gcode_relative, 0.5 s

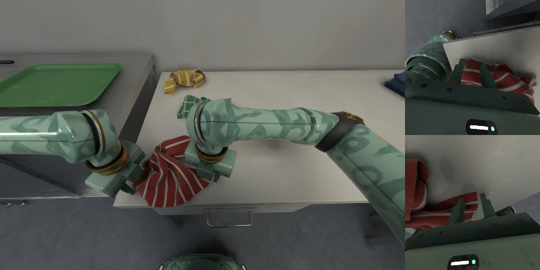R 389 -17 819, -1 1 -100, -35 -94 0, 36. L 366 186 819, 0 0 -100, 93 -36 0, 36. Base. Head 0 50. Camera 225 0 1194, 64 0 -77, 0 -100 0

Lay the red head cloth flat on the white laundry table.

T1 G91 G1 X-0.2 Y0.9 Z-7.8
T2 G91 G1 X-1.0 Y-0.5 Z-6.5
